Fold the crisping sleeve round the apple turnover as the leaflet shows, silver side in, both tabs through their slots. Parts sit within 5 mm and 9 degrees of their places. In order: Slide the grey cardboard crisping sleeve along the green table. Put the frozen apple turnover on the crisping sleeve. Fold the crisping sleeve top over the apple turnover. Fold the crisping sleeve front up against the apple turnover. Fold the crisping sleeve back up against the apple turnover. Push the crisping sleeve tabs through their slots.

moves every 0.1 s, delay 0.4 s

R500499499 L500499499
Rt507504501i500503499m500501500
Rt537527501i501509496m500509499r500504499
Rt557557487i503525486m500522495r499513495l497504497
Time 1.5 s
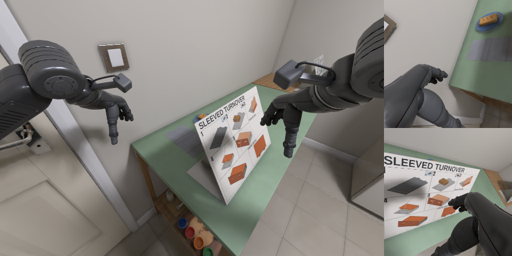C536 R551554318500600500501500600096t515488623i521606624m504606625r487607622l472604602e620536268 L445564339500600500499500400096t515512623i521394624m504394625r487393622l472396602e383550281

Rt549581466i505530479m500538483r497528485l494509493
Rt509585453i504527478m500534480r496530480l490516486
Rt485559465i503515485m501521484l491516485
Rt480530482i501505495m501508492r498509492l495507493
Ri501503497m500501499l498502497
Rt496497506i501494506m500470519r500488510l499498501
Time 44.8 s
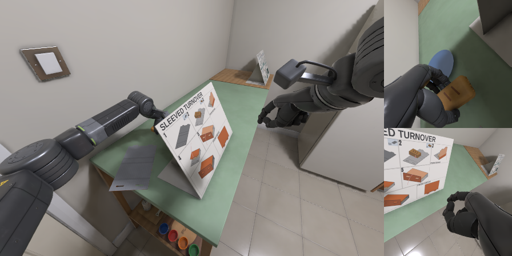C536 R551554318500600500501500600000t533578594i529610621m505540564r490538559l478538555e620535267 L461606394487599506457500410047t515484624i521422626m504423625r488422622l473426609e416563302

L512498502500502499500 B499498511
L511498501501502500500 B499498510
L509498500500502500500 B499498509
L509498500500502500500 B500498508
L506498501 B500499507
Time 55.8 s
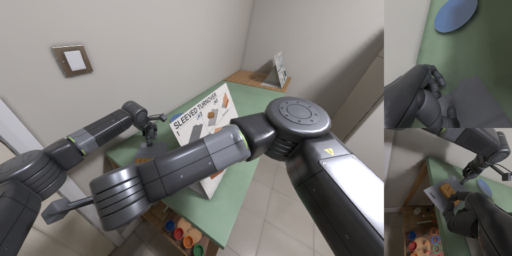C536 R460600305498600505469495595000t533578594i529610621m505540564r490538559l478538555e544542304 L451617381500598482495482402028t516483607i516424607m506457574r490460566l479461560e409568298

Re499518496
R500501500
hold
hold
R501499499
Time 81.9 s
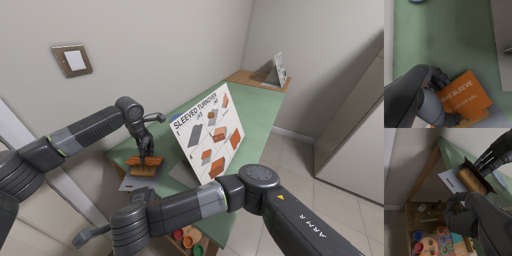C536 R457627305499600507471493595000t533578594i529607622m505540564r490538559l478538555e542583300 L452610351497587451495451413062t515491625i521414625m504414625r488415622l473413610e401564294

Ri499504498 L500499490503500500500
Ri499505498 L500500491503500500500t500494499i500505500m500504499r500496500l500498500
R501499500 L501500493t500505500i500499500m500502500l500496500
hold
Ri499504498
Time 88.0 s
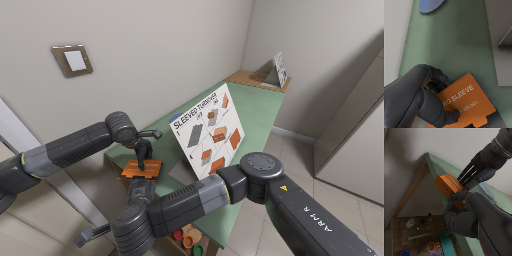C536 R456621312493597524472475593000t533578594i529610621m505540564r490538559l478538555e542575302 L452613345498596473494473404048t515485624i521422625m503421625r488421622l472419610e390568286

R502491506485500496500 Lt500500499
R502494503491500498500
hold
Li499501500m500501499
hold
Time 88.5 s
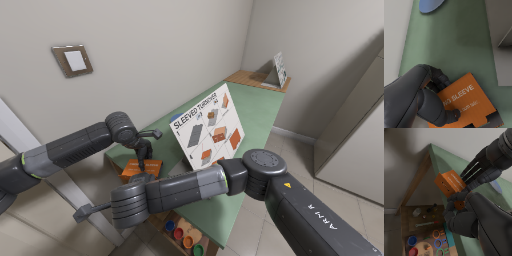C536 R457618314499600504472496596000t533578594i529610621m505540564r490538559l478538555e542572303 L452613346498596473494473404048t515484625i521422625m504421626r488421622l472419610e390568286

hold
R501496501495501498500
R501493503489501497500e496492501 Lt500500501
R500491505487501496500e495484502 Lm499501500
R501492505488500497500i500502499e496486502
R501494504492500498500e497489501 Lm500502500
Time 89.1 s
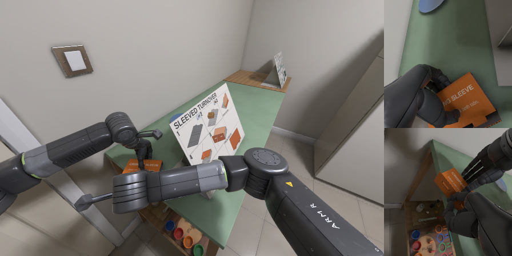C536 R457617314500600499472501596000t533578594i529610621m505540564r490538559l478538555e543572303 L452613345498596473494473404048t515485624i521421625m504421625r488421622l472419610e390568286

R501496502495500499500e499492501 Li501501500
Re499493500
R501499501i499504499 L501499498i501502500
hold
Lt499500499
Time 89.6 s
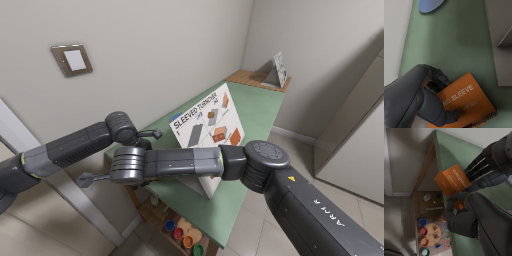C536 R457614315505598481473520594000t533578594i529608622m505540564r490538559l478538555e541566304 L452613345498596473494473404048t515485625i521421625m504421625r488421622l472419610e390568286

Ri499505498
Ri499504498 Li499503500
R502500501 Lt500501500m500503500
R502499502i499505497 Lt501500500
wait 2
R501500502 Lr499501500
Ri499505498 Lm500504499
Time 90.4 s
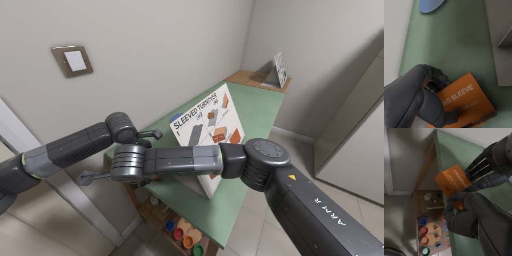C536 R457614316506598479473521594000t533578594i529609622m505540564r490538559l478538555e541565304 L452613346498596473494473404049t514485624i521421626m504421625r488421622l472419610e390568286

hold
R502499501 Li500504500
R502499500
R501499495 Lm500504499
R500498488501501500500i498506498
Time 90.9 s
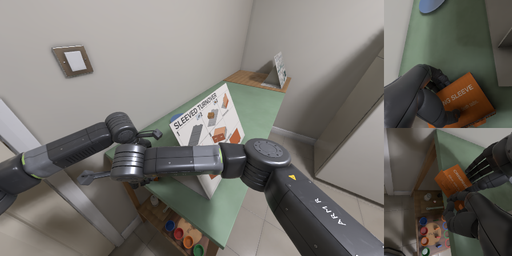C536 R457614316506598479472521594000t533578594i529608621m505540564r490538559l478538555e541565304 L452613346498596473494473404049t515485624i521421626m504421626r487421622l472419610e390568286

R499499480506502501500
R498499476511502503500i499503499
R498500481509501503500i501497501 Li500500499m500500501
Ri502496502 Lt500500501
R501500498501500500500 Li500499500m500499501
Li500498500m500498500
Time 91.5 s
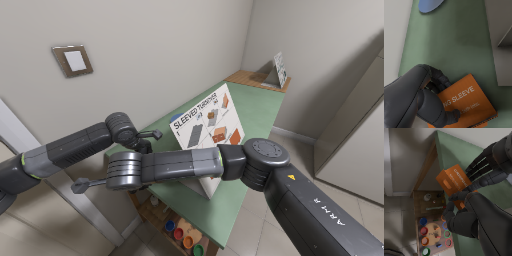C536 R456614311505599484474517595000t533578594i527614620m505540564r490538559l478538555e540564304 L452614345498596473494473404046t515485624i521424626m504424625r487421622l472419610e390568286

R501499499i500499500
R500497494502500501500 L501498500i500499500
R500496483507500503500 L501495502
R499495473512500504500 L500484505500500500500t500504499i500495500m500495500r501495500l500495500
R498494469514500504500 L499466509498500500500t500507499i500493500m500493500r501493500l500493500
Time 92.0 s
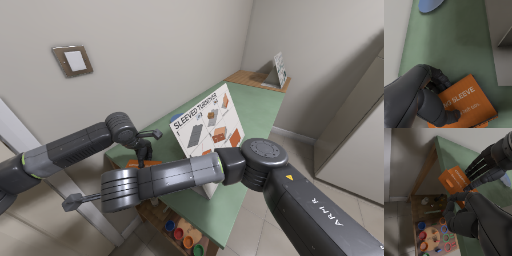C536 R456615308503599490474510596000t533578594i529610621m505540564r490538559l478538555e539564304 L452613345498596472494472404048t515485625i521423625m504422626r487421622l472419610e390568286

R498494468514500504500e481499496 L497453515494501500500
R499494469514499504500e479500494 L494449521489502501500t500503500r500497500e522471520
R499496474511499503500 L493459520489502501500
R500497486506500501500 L497476511493501501500
hold
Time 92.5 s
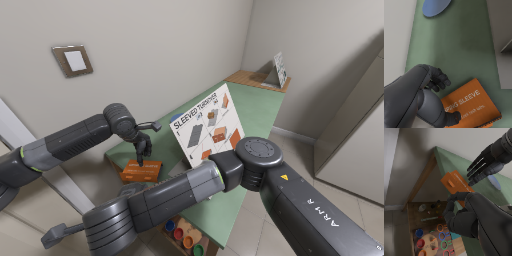C536 R455613299498600506474494596000t533578594i529610621m505540564r490538559l478538555e536563303 L451605348498596471494471405059t515490624i521417625m504416625r488416622l472413610e391566287

L500498499500500500500
R501499499500500500500
hold
hold
hold
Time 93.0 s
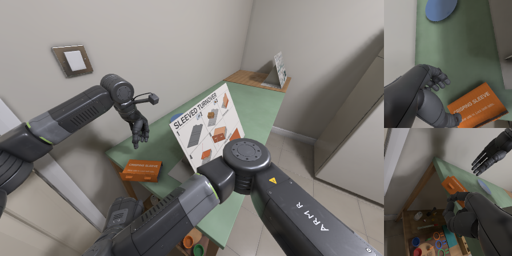C536 R454611291495598519474481595000t533578594i529610621m505540564r490538559l478538555e529563301 L449592354496591459493459409062t515492624i521415625m504415625r488414622l472412609e399556294

hold
hold
hold
hold
hold
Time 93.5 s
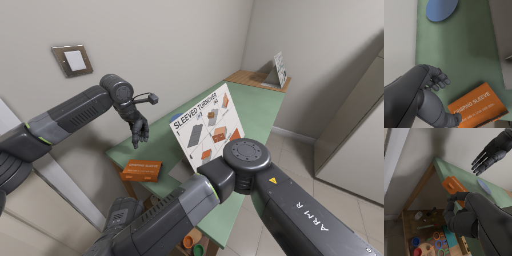C536 R454611291495598519474481595000t533578594i529610621m505540564r490538559l478538555e529563301 L449592354497591459493459409062t515492624i521415625m504415625r488414622l472412609e399556294

hold
hold
hold
hold
hold
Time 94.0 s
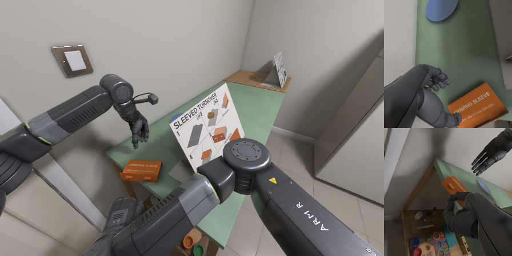C536 R454611291495598519474481595000t533578594i529610621m505540564r490538559l478538555e529563301 L449592354497591459493459409062t515492624i521415625m504415625r488414622l472412609e399556294

done
